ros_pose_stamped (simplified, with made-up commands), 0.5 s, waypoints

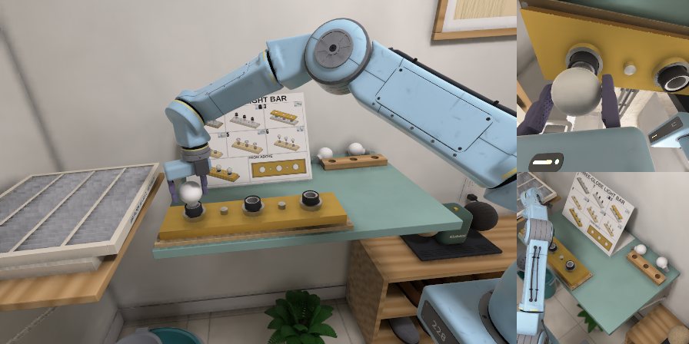R 593 -382 106, 0 0 -100, -93 -37 0, 63. Camera 477 218 432, -4 -90 -43, -100 7 -6
pose: {position: {x: 0.5930, y: -0.3816, z: 0.1060}, orientation: {x: -0.828, y: 0.561, z: 0.001, w: 0.001}}
gripper: {position: 0.0629}

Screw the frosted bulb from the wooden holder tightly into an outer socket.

pose: {position: {x: 0.5940, y: -0.3792, z: 0.1064}, orientation: {x: -0.808, y: 0.590, z: 0.001, w: 0.000}}
gripper: {position: 0.0446}
